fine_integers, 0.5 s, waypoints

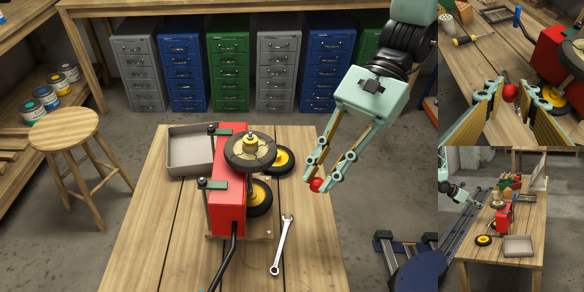R 619 -21 935, 50 56 -66, 75 -66 1, 28. Base. Camera 764 428 1453, 11 -72 -69, -99 -9 -7
61929,-2084,93516,-23653,-10731,-10703,2830,0,0,0

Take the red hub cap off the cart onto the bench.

59863,-1553,82060,-22931,-11739,-10157,40,-1,17,-3
